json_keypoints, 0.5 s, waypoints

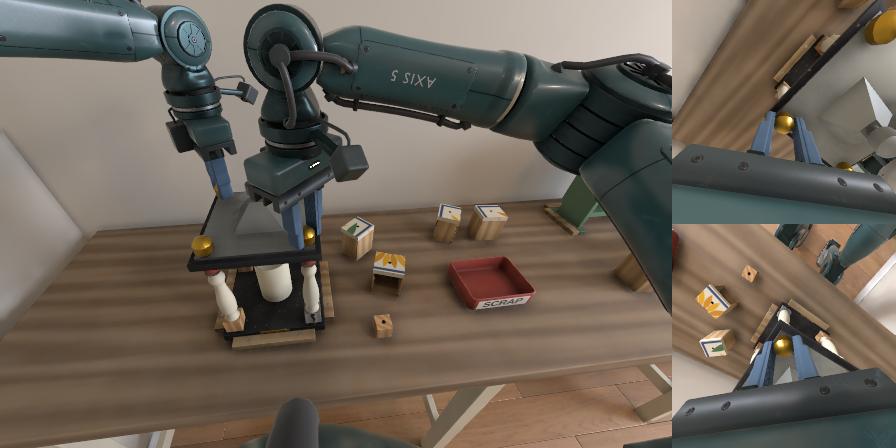R 394 -3 219, 0 0 -100, -72 69 0, 25. L 530 133 218, 0 0 -100, -87 -50 0, 25. Base. Head -7 39. Camera 114 -10 456, 77 -9 -63, -12 -99 0
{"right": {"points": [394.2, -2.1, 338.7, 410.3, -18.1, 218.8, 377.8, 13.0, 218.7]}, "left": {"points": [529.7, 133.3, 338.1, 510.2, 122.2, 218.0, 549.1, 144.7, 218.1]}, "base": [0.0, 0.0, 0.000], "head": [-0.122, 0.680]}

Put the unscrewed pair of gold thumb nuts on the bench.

{"right": {"points": [393.4, -2.5, 339.0, 387.6, -32.2, 219.1, 398.6, 26.8, 219.0]}, "left": {"points": [529.6, 133.2, 337.7, 503.0, 147.0, 217.7, 556.3, 119.5, 217.8]}, "base": [0.0, -0.1, 0.000], "head": [-0.120, 0.680]}
